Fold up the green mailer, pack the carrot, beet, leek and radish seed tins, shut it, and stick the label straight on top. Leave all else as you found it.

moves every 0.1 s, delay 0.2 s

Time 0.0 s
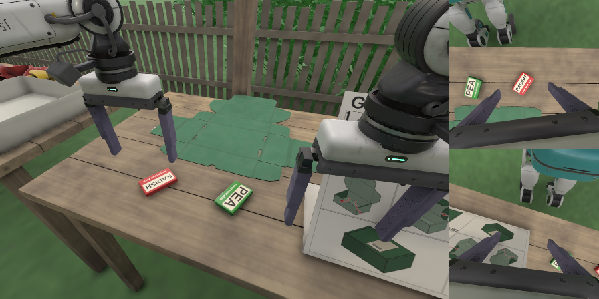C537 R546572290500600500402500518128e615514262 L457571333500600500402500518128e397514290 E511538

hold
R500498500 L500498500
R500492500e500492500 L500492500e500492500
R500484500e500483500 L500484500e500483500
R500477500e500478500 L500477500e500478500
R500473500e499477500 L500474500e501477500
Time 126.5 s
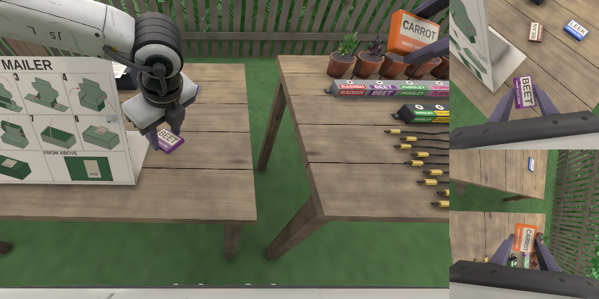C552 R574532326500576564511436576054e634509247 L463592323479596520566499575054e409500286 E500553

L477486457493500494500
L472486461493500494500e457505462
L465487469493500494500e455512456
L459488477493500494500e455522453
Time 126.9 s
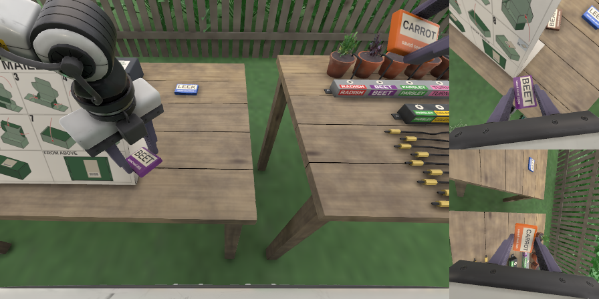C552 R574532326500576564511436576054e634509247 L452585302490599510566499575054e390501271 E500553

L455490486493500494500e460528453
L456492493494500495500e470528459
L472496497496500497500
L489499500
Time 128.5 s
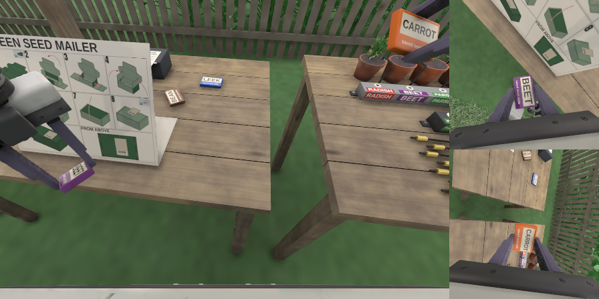C552 R574532326500577564511436576054e633509248 L431580295500600500566500575054e371514244 E500553

R500499500 B464498572
B462497575
L500499499 B461497578
B460497580
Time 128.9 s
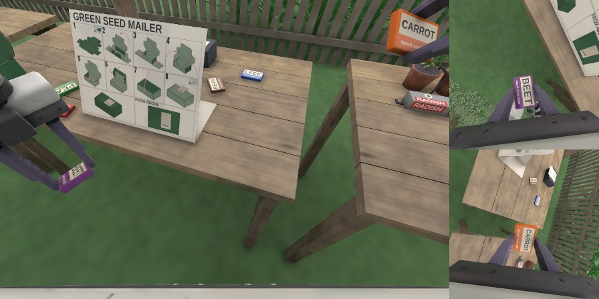C552 R574532326500577564511436576054e632508249 L431580295500600500565500576054e371514243 E500553

B460497580
B461497579
R500500500 B462497577
L500500500500500501500 B463497575
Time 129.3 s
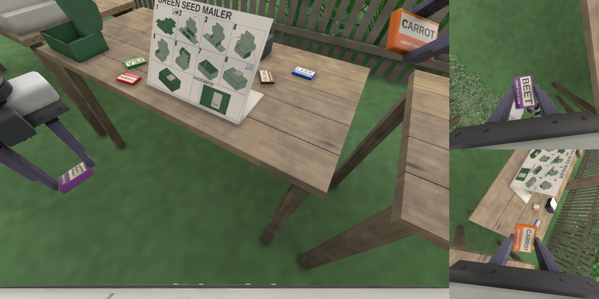C552 R574532326500577564511436576054e633508247 L431580295501600500565500576054e372514249 E500553

L500500500 B464498571
B467498566
B470498560
R501500500 L501500501 B474499553
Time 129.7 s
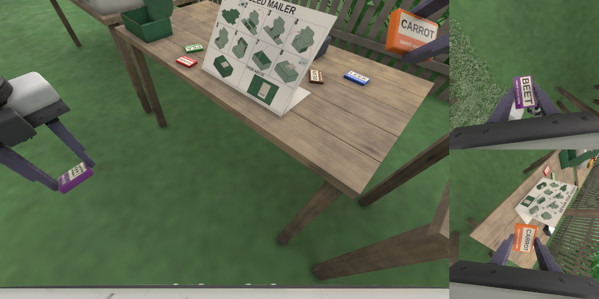C552 R573532326500577564511436576054e633508249 L431580295500600500565500576054e371514244 E500553

B477499545
R501500500 B481499538
B485500530
B490500520
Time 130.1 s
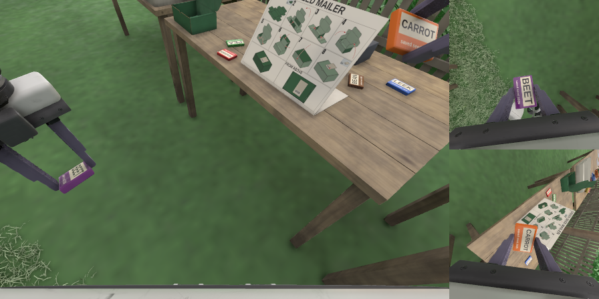C552 R574532326500577564511436576054e633508248 L431580295500600500565500576054e372514247 E500553

L501500501 B495500511
R501501500 B500500505
B506500506
B513500513
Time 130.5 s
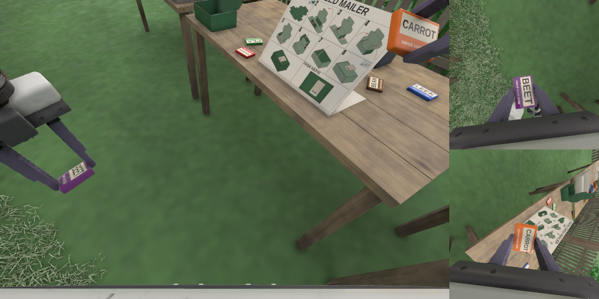C552 R574532326500576564511436576054e634509247 L432580295500600500565500576054e372514250 E500553

B520501522
B527501530
R499500501 B534501537
L499500500 B540501543
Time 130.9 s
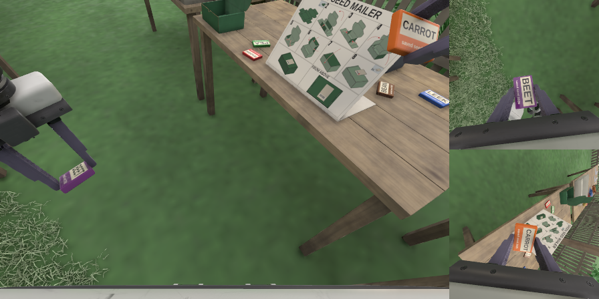C552 R574532326500576565511436576054e633509251 L432580295500600500565500576054e372514250 E500553

B546502549
R499500501 B551503555
B556503561
B560504565
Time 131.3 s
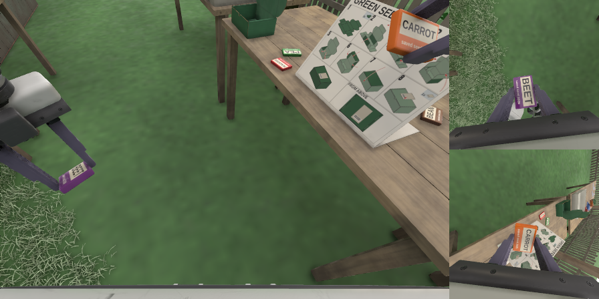C552 R574532326500576564511436576054e633509247 L431580295500600500565500576054e372514249 E500553

B564504569
B566504572
B568505575
R499499500 B570505576
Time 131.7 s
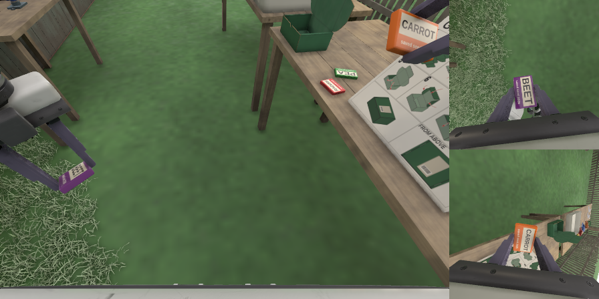C552 R574532326500577564511436576054e632509255 L431580295500600500565500576054e371514249 E500553

B571505576
B571505576
B570505576
B568505575
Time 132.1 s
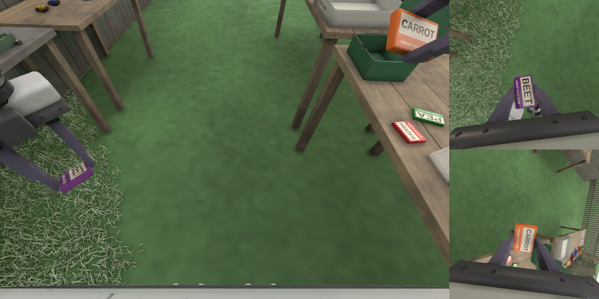C552 R573532326500577564511436576054e632508255 L431580295500600500565500576054e371514249 E500553

B566505572
B563504569
B560503565
B555503560
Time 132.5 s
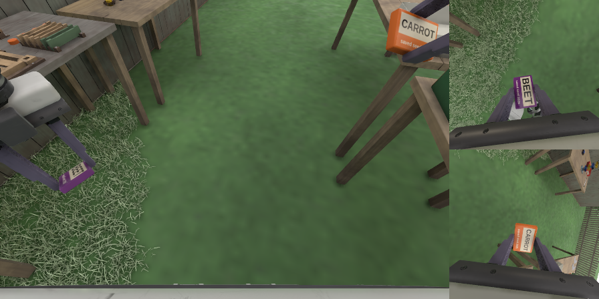C552 R573532326500577564511436576054e632508254 L431580295500600500565500576054e371514249 E500553

B551503555
B545502549
R500500499 B539501543
B533501536
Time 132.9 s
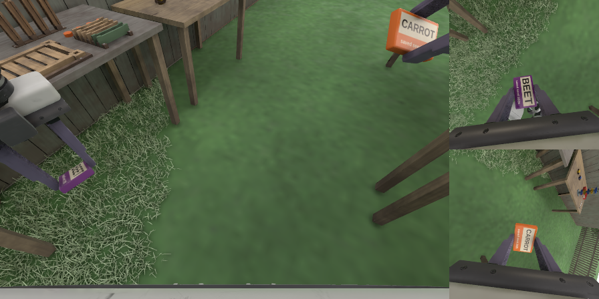C552 R574532326500577564511436576054e633508247 L431580295500600500565500576054e372514249 E500553

R501499498 B527501529
L500500500 B520501521
B513500514
R501499498 L501499500500501500500
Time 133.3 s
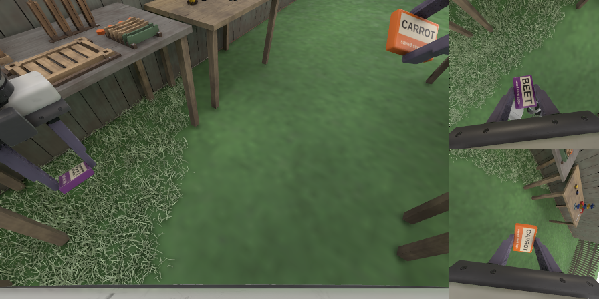C552 R574532326500577564511436576054e634509247 L431580295500600500565500576054e372514249 E500553

B502500499
B504500494
R500500501 B508500489
B512500483
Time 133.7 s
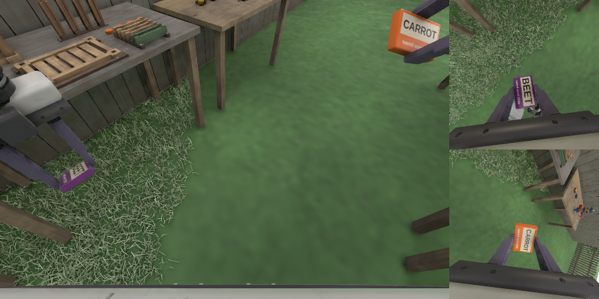C552 R574532326500576565511436576054e634509247 L432580295500600500566500575054e372514250 E500553

B515500477
B519499472
R501500500 B522499467
B525499463
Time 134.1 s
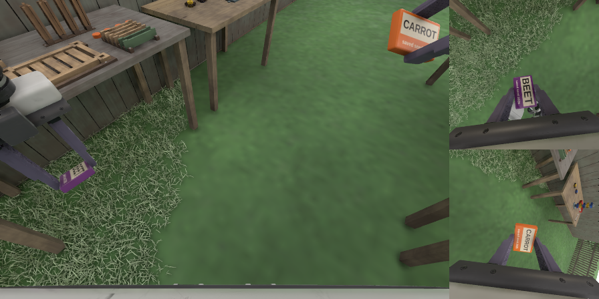C552 R574532326500576565511436576054e634509247 L432580295500600500566500575054e373513253 E500553

L501500500 B528499458
B531499453
B534498448
B536498445
